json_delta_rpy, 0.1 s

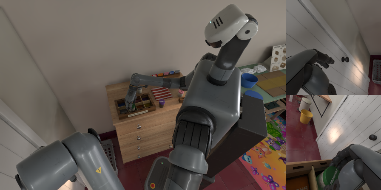R 488 -126 74, 0 0 -100, -1 100 0, 41, tips 16 17 124, 26 73 125, 6 74 125, -14 43 56. L 397 457 457, 0 0 -100, -100 0 0, 96, tips 17 13 122, 29 -106 123, 6 -107 125, -18 -107 121. Base. Camera 116 473 920, 30 -63 -72, -89 -45 2

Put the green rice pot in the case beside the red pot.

{"right": {"grip": 0.41, "thumb": {"thumb_x": 0.4, "thumb_y": -4.1, "thumb_z": 0.5}, "index": {"index_x": 0.0, "index_y": 2.0, "index_z": 0.5}, "middle": {"middle_x": 0.0, "middle_y": 2.5, "middle_z": 0.5}, "ring": {"ring_x": -0.1, "ring_y": -1.1, "ring_z": 0.0}}}
